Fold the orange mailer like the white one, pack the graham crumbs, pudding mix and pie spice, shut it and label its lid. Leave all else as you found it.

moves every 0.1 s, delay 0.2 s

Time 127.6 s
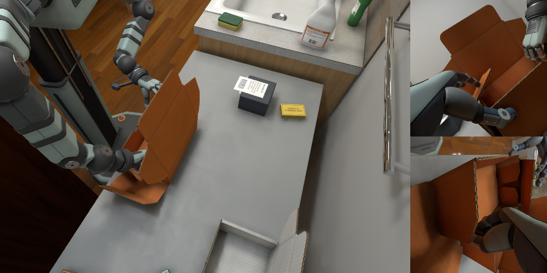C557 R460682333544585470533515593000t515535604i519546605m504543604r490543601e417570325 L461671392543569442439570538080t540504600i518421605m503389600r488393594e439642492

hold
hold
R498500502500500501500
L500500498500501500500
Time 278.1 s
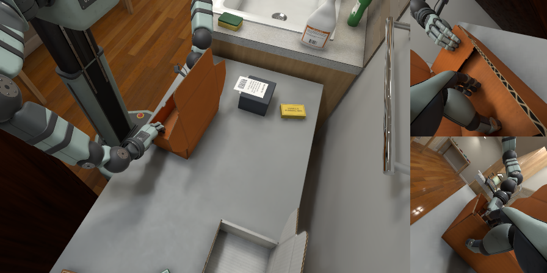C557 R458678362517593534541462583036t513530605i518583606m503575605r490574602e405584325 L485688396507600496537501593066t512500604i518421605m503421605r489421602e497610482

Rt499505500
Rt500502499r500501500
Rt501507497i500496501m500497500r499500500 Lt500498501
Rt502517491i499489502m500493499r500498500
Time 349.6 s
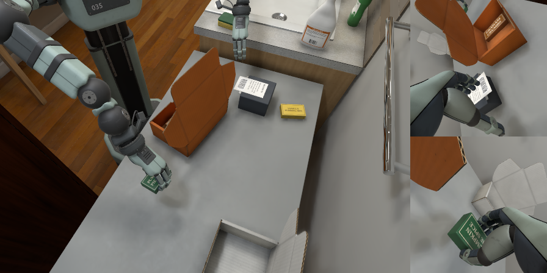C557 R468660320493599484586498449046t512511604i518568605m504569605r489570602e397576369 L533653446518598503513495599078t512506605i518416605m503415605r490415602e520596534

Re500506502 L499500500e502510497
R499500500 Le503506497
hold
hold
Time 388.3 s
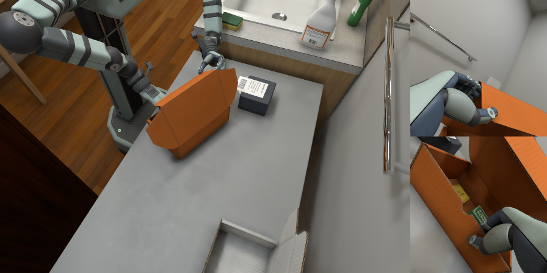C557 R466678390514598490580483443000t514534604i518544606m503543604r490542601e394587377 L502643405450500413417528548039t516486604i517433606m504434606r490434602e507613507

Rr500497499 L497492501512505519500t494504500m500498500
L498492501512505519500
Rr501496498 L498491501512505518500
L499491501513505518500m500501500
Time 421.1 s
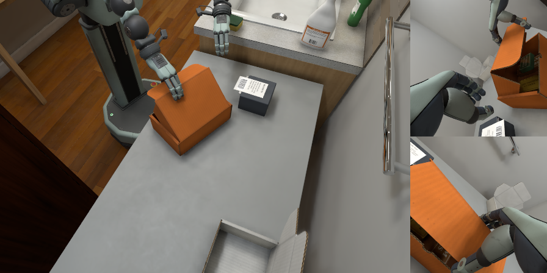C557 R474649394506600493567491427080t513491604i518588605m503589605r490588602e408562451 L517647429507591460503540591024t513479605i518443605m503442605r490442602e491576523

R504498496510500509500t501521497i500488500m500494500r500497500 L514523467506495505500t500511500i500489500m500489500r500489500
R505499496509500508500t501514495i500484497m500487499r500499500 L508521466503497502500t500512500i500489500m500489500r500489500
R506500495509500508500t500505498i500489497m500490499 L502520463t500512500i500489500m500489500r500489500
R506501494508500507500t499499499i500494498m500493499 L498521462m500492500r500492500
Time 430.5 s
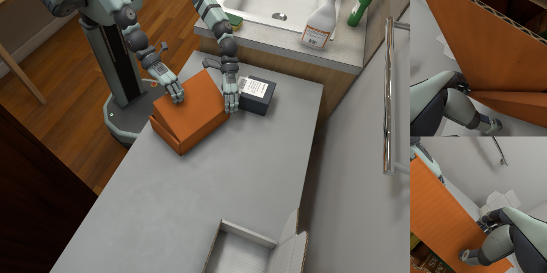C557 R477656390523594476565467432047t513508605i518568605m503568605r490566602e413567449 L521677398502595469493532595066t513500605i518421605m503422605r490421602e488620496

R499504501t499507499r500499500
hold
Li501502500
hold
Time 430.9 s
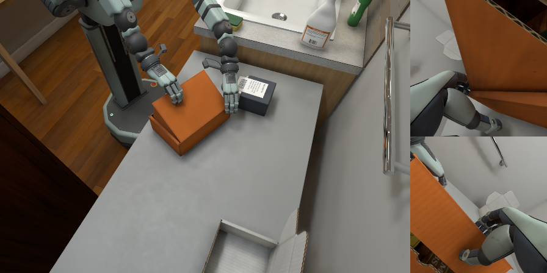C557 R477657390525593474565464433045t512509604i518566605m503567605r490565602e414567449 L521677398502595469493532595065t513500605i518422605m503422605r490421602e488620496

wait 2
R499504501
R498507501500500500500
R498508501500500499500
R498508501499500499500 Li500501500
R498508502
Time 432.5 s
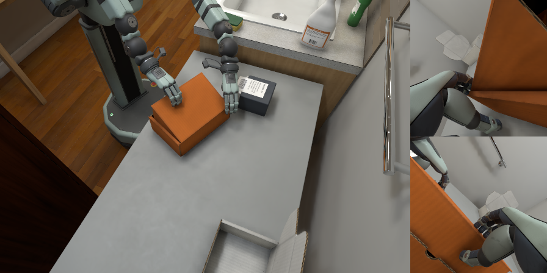C557 R475661391527592472564461434044t511509604i518565605m503567605r490565602e416569448 L521677398502595469493532595066t513500605i518420606m503422605r490421602e488620496

R499509502 Li500502500
R500506501500500500500t499507500i500499500r500498500
R500503501
Li501502500
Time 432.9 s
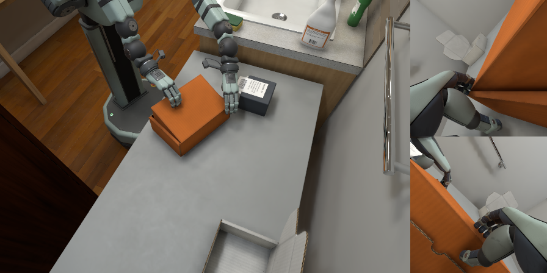C557 R475663392528591470564459435044t511509604i518565605m503567605r490564602e417571448 L521677398502595468493532595066t513500605i517421606m503422605r490421602e488620496

hold
Rt499492500m500500501
Rt497488500m500499500
Rt497488500m500500499
Rt497488498i500501500m500500499r500501500 Li500501500
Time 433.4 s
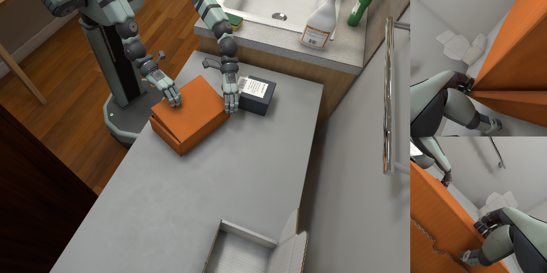C557 R475664392528591471564459435052t509501605i518565605m503566605r490563602e417571448 L521677398502595469493532595065t513500605i518422605m503422605r490421602e488620496

Rt498487497
Rt499491497
Rt500495499m500500501
Rt500499500i500499500 Li501500500
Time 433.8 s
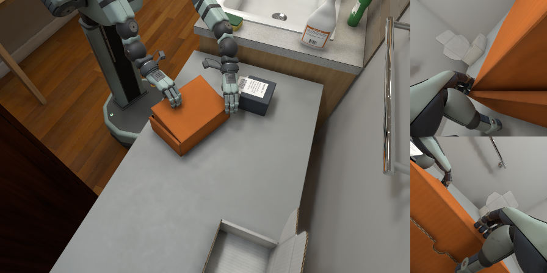C557 R475664392528591471564459435066t507488602i518566605m503567604r490564602e417571447 L521677398502595469493532595065t513500605i518422605m503422605r490421602e488620496

Rr500499500
Rm500499500
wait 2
R498506502502500502500
R497511503504500504500i500500501
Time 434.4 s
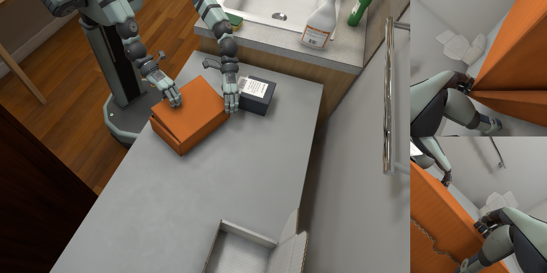C557 R475664392528591471564459435066t507488602i518565605m503567605r490563602e417571447 L521677398502595469493532595065t513500605i518422605m503422605r490421602e488620497

R497513503505500504500i500501500
R498512503505500504500i500501500m500498500 Li500500501
R498512502504500504500i500500499
R499512502504500504500i500499500m500499500
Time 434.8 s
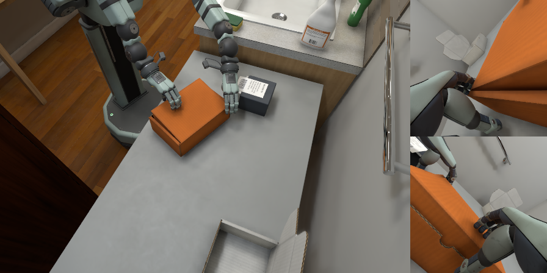C557 R474669393523594476566467433066t507488602i518566605m503568605r490563602e417572446 L521677398502595469493532595066t513500605i518421605m503422605r490421602e488620497

R499507501 Li500501500
R499502501501500501500
hold
hold
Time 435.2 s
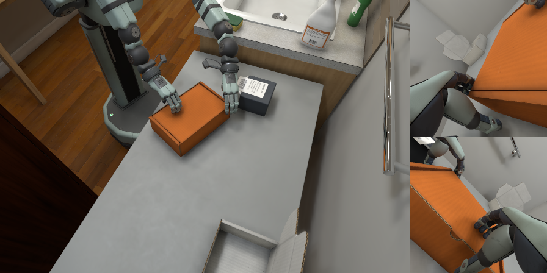C557 R474672393520596480567472432066t507488602i518565605m503568605r490563602e418574445 L521677398502595468493532595066t513500605i518421606m503422605r490421602e488620497

R499502501 L501491501i500499500m500502500r500501500
R499503501 L503481500t500496500m500505500r500505500
R499504501 L503474502499498499500t500493500m500509500r500508500
R499505500 L502471506498495499500t500490500i500499500m500511500r500510500e505467508
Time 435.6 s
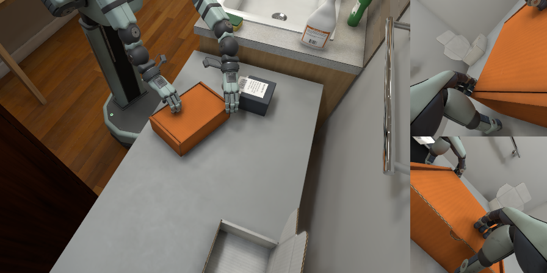C557 R474672393520596479567471432067t507488602i518566605m503568605r490563602e418574445 L522674397502595469493532595064t513499605i518420606m503424605r490423602e488618497

R494505496 L501468513496492498500t500490500m500511500r500511500
R490505492 L498468518494490496500t500490500m500505500r500507500
R486505488 L496476520493487495500t500492500i500499500m500505500r500505500
R485505487i499498500 L495486518493484495500t500499499i500503500m500501500r500498500
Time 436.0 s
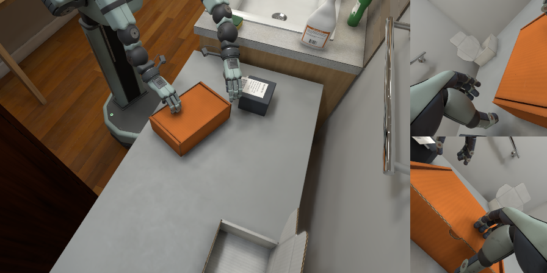C557 R473672392521596479567470432067t507488602i518566605m504568605r490563602e417574443 L523660403510592463483538591047t513488605i518419606m503436605r490435602e489598503

R485505488 L495492517492483495500t501489497i500511500m500505499r500499500
R485505488m499500500 L495495516491482495500t500499500i500502500m500502500r500503500
R486505488i500497499 L495497517491482494500i500501499
R486504488 L494498518492482494500t499503501i500502500
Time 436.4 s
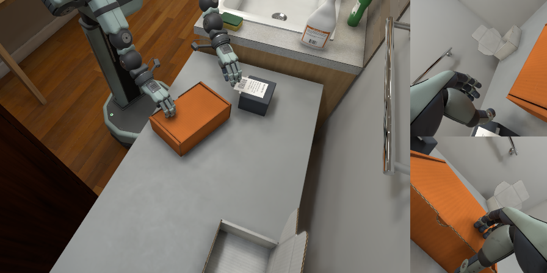C557 R467672386521595479567470432067t507488602i518566605m503568604r490563602e414574439 L522655411530585456462553576036t513480604i518424606m503440605r490437602e486586506

R490499492i499496500m500500501 L494497519491481494500i500508500
R494492497i499497500 L494498519491481494500i500510500
R498485500i500500501m500498500 L495498519491482494500i500511500
R500478501t500501500 L496498520491481494500t501492499i500502500m500502500
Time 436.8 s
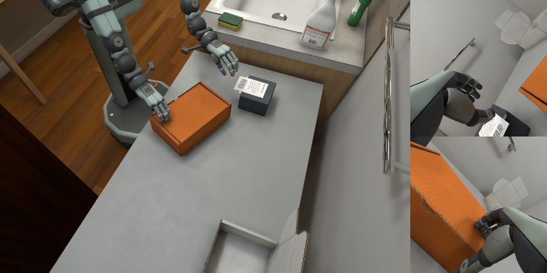C557 R464670384520596480567472432065t507488602i517563605m503568605r490563602e412572438 L520654419549575456449566555034t512482604i518433605m503439605r490439602e483585505

R500474502i500501500 L496498521491481494500t502481495i500506499m500505498
R499474501 L496498519492482494500t500501500i500503500m500499500
R499484501 L497499512495489496500e490521483
Lt499511502
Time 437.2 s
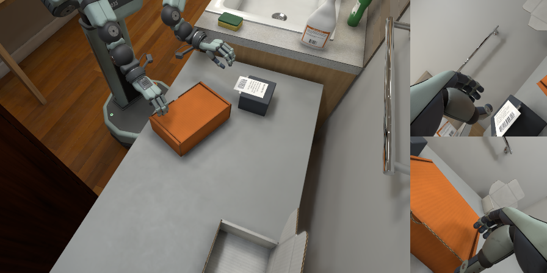C557 R464661384520596480567472432064t507489602i518565605m503567605r490563602e408566442 L519652426564566461444576535018t514471602i518438605m503442604r490439602e483596497

R500499501
hold
L500500502500499500500
hold
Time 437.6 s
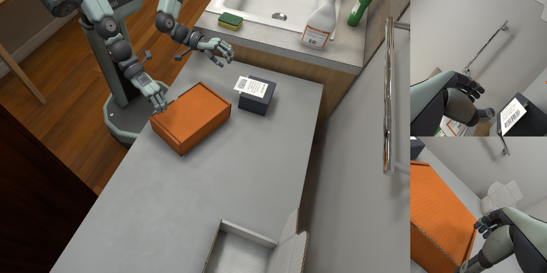C557 R464660384519596480567472432064t507489602i518565605m503566605r490563602e407566442 L519652427567564462444577532030t512482604i518439605m503439605r490439602e481598496

R504501507499495498500
R512504518497485494500
R517506525495479491500e499511483
R519506526494477490500
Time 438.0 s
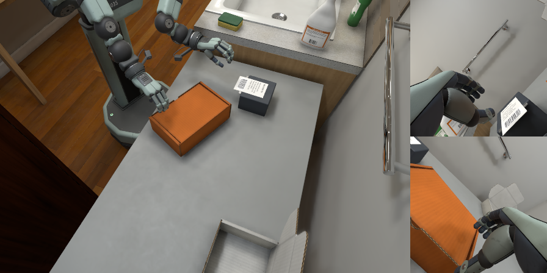C557 R467661387525595480573468439064t507489602i518565605m503566605r490563602e406566440 L519652427567564462444577531030t512482604i518439605m503439605r490439602e481598495

R519506526495477490500
R519507526495477490500
R517509522495481491500
R515512516496487494500
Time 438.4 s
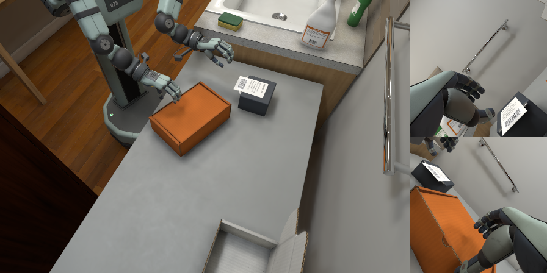C557 R477664400547587486583451473064t507489602i518565605m503566605r490563602e406574430 L519653427567564462444577531030t512482604i518439605m503439605r490439602e481598495

R513515510498493497500
R512517505
R511513499
R510505494
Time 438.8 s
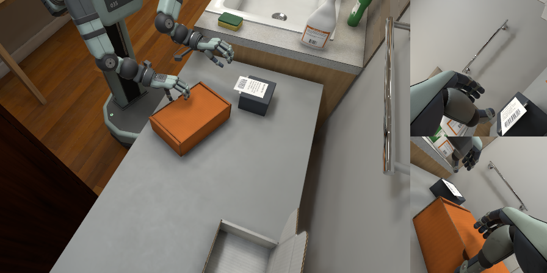C557 R482670403552585488583447482064t507489602i518565605m503566605r490563602e410583425 L519653427567564462444577531030t512482604i518439605m503439605r490439602e481598495

R509500492
R509499491t500502501
R510499490t500506502
R510499490t500508502
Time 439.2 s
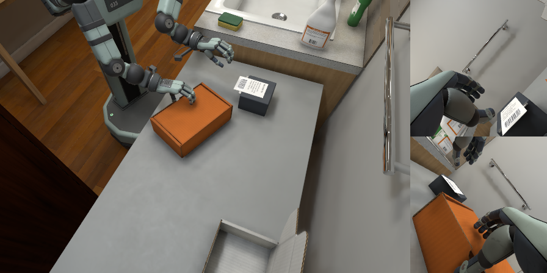C557 R487672399552585488583447482065t508488602i518565605m503566605r490563602e412587424 L519652427567564462444577531030t512482604i518439605m503439605r490439602e481598495

R508499494
R503499498
Rt499504501
Rt499504501
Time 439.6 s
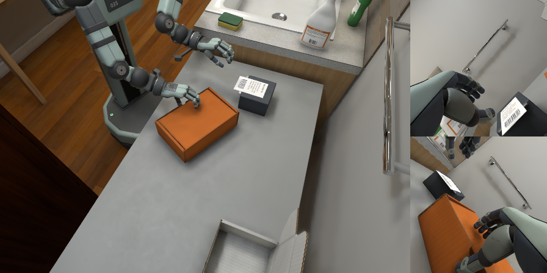C557 R490672396552585488583447482058t508494604i518565605m503566605r490563602e413588424 L519653427567564462444577531030t512482604i518439605m503439605r490439602e481598495

R500499501t499504501
R500491501t499504501
R498478503t499504501
R496471500500498500500t499503500 L501508502
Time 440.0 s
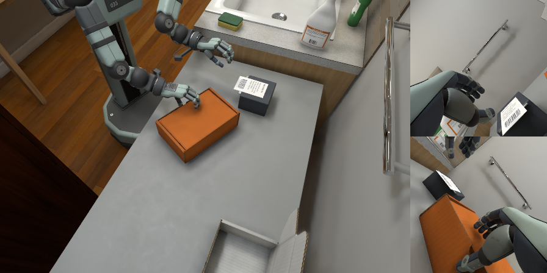C557 R490669396552585488583447482055t508497605i518565605m503566605r490563602e413587424 L519653427567564462444577531030t512482604i518439605m503439605r490439602e481598495

R495472491500496501500t499495498 L503524502e497517492
R494480478500493503500t500490497 L505535501500499500500
R493487465500489504500t500490498 L506537499
R492491459501487504500 L507530498500499500500
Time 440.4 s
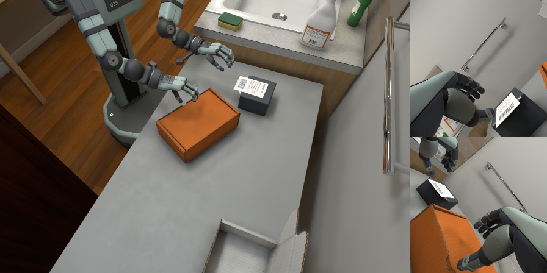C557 R488659389550586492585449489060t507493603i518565605m503566605r490563602e408581425 L521664427567564463444577531030t512482604i518439605m503439605r490439602e480604493

R491491458501487504500 L509519498
R491492464500488504500 L509509499
R494493473499491504500 L508504500
R496494480500493503500e489540481 L506502500
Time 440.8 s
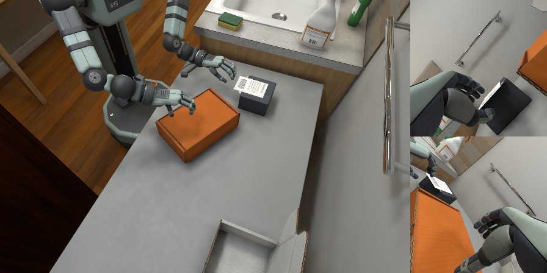C557 R484656373546589502589454504064t507489602i518565605m503566605r490563602e402594413 L524672426567564463444577530030t512482604i518439605m503439605r490439602e480612491

R498494482500493502500e489550482 L506502499
R495495483499496501500 L508502498
R495497491 L511501496
R498497501 L513500496
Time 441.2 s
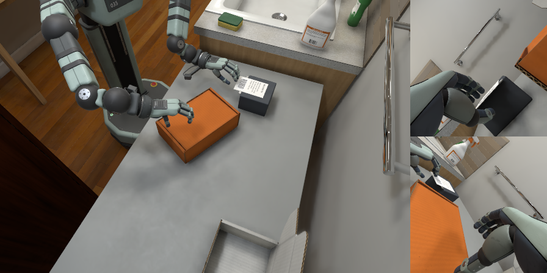C557 R483654364542591505590458512064t507489602i518565605m503566605r490563602e398611407 L527673424568564463444577531030t512482604i518439605m503439605r490439602e480612491

L513500497
L510500498
hold
hold
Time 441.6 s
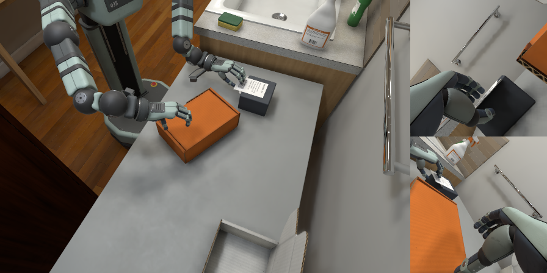C557 R482654363542591505590457512064t507489602i518565605m503566605r490563602e398612406 L533673422568564463444577530030t512482604i518439605m503439605r490439602e480613491

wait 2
L500499502
hold
R500499505 L501499503
R500498506 L501499503
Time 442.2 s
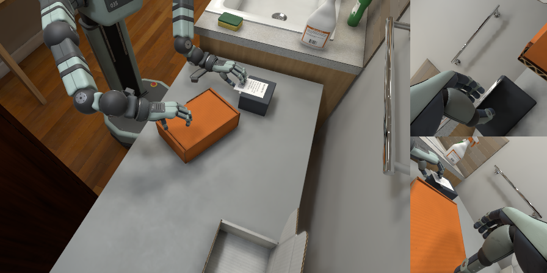C557 R482654363542590505590457512064t507489602i518565605m503566605r490563602e398612406 L533673422567564463444577530030t512482604i518439605m503439605r490439602e480613491

L501499503
hold
hold
hold
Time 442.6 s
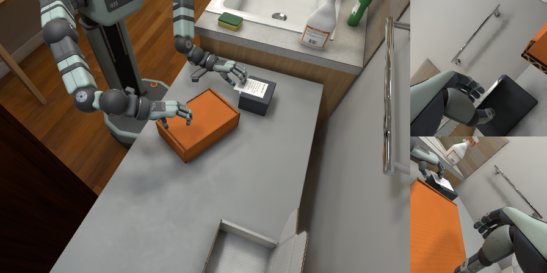C557 R482654364542590505590457512064t507489602i518565605m503566605r490563602e398611407 L534673422567564463444577530030t512482604i518439605m503439605r490439602e481613492

Lt500497500i500504500m500503500r500504500
R499499504 Lt500495500i500506500m500505500r500506500
Li500506500r500506500
Lt500496500i500506500m500505500r500506500
Lt500497500i500506500m500505500r500506500
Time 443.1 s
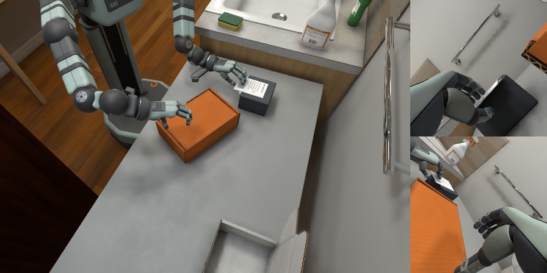C557 R482654364542590505590457512064t507489602i518565605m503566605r490563602e398610407 L534673422567564463444577530022t513478604i518444606m503443605r490444602e481613492

Lt500497500i500506500m500505500r500506500
Lt500497500i500501499m500505500r500506500
Lt500496500i500500499m499500500r500506500
Lt500496500m500499499r500501499
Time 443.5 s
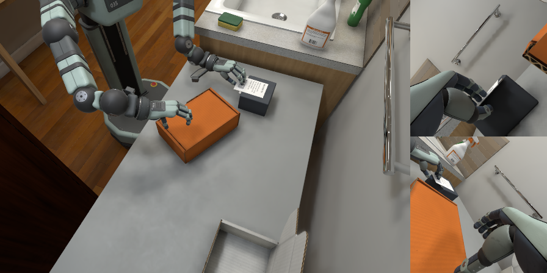C557 R482654364542590505590457512064t507489602i518565605m503566605r490563602e398610407 L534673422568564463444577530014t513475604i518448606m503448606r490451603e481613492

Lt500496500m500499500r500501499
Lt500496500
Lt500496500
Lt500496500i500499500
Lt500496500
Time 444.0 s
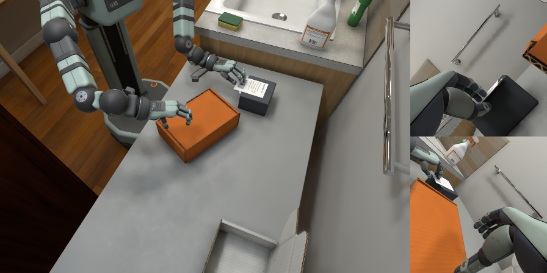C557 R482654364542590505590457512064t507489602i518565605m503566605r490563602e398610407 L534673422568564463444577530009t513469604i518448605m503447606r489450603e480613492

Lt500496500
Lt500496499i500501500m500502499
Lt501493497i500504499m500503499
hold
hold
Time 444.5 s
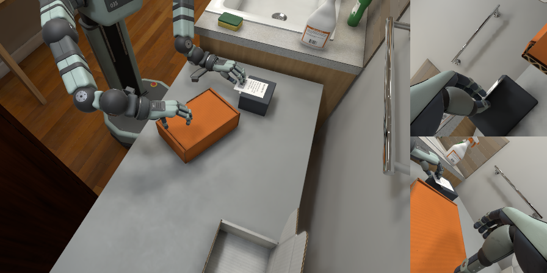C557 R482654364542590505590457512064t507489602i518565605m503566605r490563602e398610407 L533673423568564463444577531006t513466605i518447605m503447606r489450603e480613492

Lt500496499m500503499r500503499
Lt500497499
Lt500496499
Lt500495498i500504499m500504499
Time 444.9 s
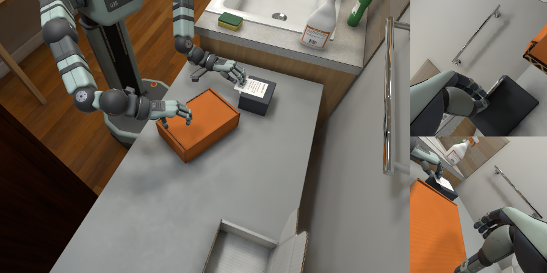C557 R482654364542590505590457512064t507489602i518565605m503566605r490563602e398610407 L534673422568564463444577530004t513464603i518448605m503447605r489450603e480613492

L498499502t501493498r501503499
L496495503t501492497
L493492504i499506498m501505498r501504499
L490490505t500493497i499508498m501505498r500504498
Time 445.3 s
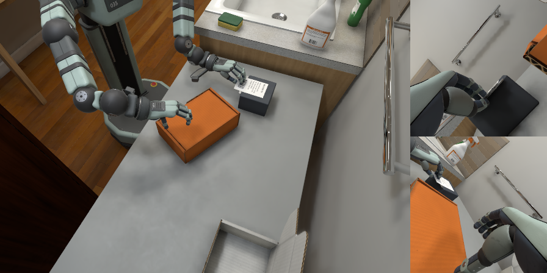C557 R483654364542590505590457512064t507489602i518565605m503566605r490563602e398610407 L533672423568564463444577531001t513462603i518449605m503448606r489450603e481612492

L487487506t500493497m500505498
L487484507t501491496i500507498r500503499
L487484508t501490496i500507497r500501500
L487484508i500508497m500503499
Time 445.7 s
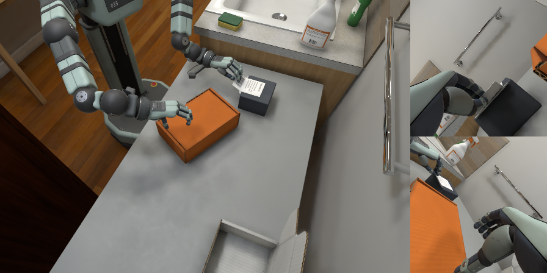C557 R482654364542590505590457512064t507489602i518565605m503566605r490563602e398610407 L529668424567564463444577531000t513460602i517451605m503451604r489454601e480608492

L486482508t501489495m501504499r500501500
L485480508t501489495i499509496m501505498
L485477507t501488494i499510496
L486472507t501487494i499511496m500506498r500501500e489478501
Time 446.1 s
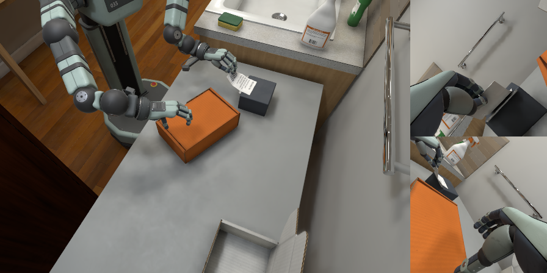C557 R483654364542590505590457512064t507489602i518565605m503566605r490563602e398610407 L523661427567564463444577531000t513459602i518451605m504451605r490455601e480602493

L486468508t502485493e481469501
L485467508t502484492i499512495m500506497r500501500e479468503
L488473507t502483491i499513495m500507497r500502499e482474504
L494487504t502482491i500514494e490488501
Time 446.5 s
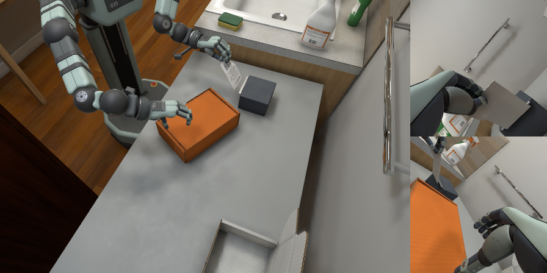C557 R482654364542590505590457512064t507489602i518565605m503566605r490563602e398610407 L517648430567564463444577531000t513459602i517451605m504451605r490456601e473589495

L499497502t503481490
Lt503480489i500515493m501507496
hold
Lt502479488i498516493m501509496
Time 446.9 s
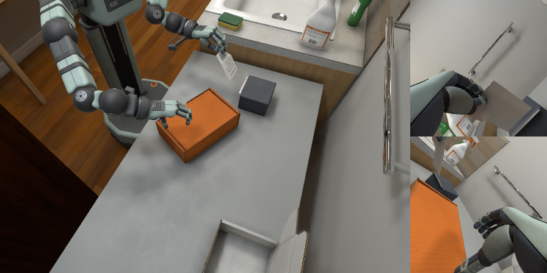C557 R482654364542590505590457512064t507489602i518565605m503566605r490563602e398610407 L515643431567564464444577531000t513459602i518452605m503452605r489457600e470586495

hold
L499499501
Li502517492m500507496
hold
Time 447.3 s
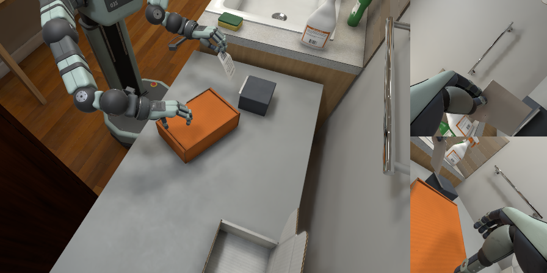C557 R482654364542590505590457512064t507489602i518565605m503566605r490563602e398610407 L515643431568564463444577530000t512459602i514451605m504453605r490457600e470586495

hold
Rt505508502i500498501m500498501r500496500 L494497489499504500500e494499498
Rt505510502i500496501m500496501r500495500 L490495475499508500500e491498497
Rm500495500r500494500 L488494470500509500500e494500498
